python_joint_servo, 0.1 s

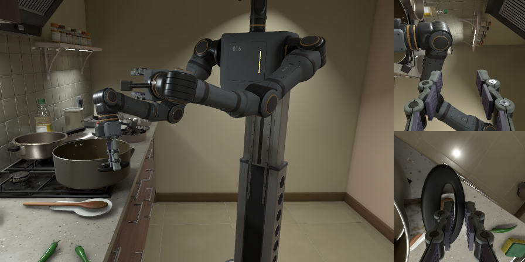R joints 26 16 84 31 -104 18, 561 -254 146, 10 27 -96, 24 93 29, 14. L joints 54 -13 51 82 -100 15, 574 -117 430, -30 -95 -5, -2 -5 100, 46. Torso joints 915. Camera 1138 512 501, -78 -57 -24, -60 80 2
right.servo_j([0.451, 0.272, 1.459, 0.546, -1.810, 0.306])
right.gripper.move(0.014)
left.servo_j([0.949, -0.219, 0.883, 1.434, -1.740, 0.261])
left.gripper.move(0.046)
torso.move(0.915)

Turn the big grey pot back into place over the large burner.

right.servo_j([0.451, 0.271, 1.460, 0.549, -1.808, 0.301])
right.gripper.move(0.000)
left.servo_j([0.950, -0.217, 0.882, 1.435, -1.740, 0.260])
